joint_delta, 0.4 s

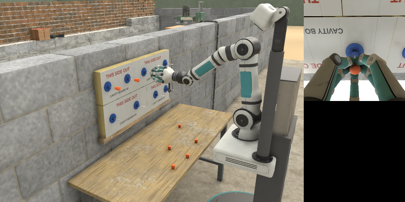R joints 13 0 127 -20 -40 -20, 686 -84 439, 100 0 0, 0 58 81, 12, tips 0 -12 145, 13 -4 145, 8 12 146, -9 12 146, -13 -3 145. Torso joints 454. Base. Camera -205 1345 882, 50 -79 -35, -85 -53 -2

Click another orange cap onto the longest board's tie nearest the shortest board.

R494525473508504494498t500520487i473509479m482475478r518475478l527507479 B500500500
